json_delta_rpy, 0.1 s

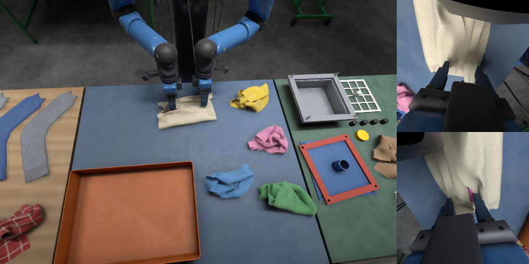R 318 -68 32, 22 3 -98, 97 13 22, 50. L 289 65 34, 19 3 -98, -97 -13 -19, 63. Base. Camera 738 10 704, -39 5 -92, 0 100 6

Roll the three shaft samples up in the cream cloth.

{"right": {"position": {"x": 0.6, "y": 0.1, "z": -2.4}, "rotation": {"roll": 0.1, "pitch": -0.2, "yaw": 0.0}}, "left": {"position": {"x": 0.9, "y": 0.5, "z": -3.0}, "rotation": {"roll": 0.0, "pitch": -0.3, "yaw": 0.0}}}
